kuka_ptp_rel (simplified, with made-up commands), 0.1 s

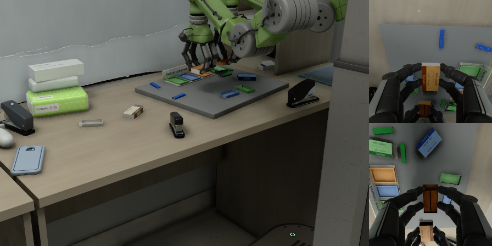R joints -21 -26 72 65 123 145 -36, 426 -63 119, -1 1 -100, -100 2 1, 27, tips 18 -21 146, 18 22 146, -18 21 146, -18 -22 146. L joints -18 -20 62 70 125 146 -39, 441 60 113, 0 -7 -100, 100 0 0, 32, tips 18 24 146, 18 -24 146, -18 -24 145, -18 24 146. Torso joints 698. Base. Camera -645 1334 625, 62 -68 -39, -74 -67 1

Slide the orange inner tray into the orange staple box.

R: PTP_REL {A1 -0.51, A2 0.95, A3 0.08, A4 -0.83, A5 -0.16, A6 0.28, A7 -0.11}
R: GRIP(12.2)
L: PTP_REL {A1 -0.02, A2 -0.05, A3 0.03, A4 0.04, A5 -0.02, A6 0.02, A7 0.01}
L: GRIP(16.7)
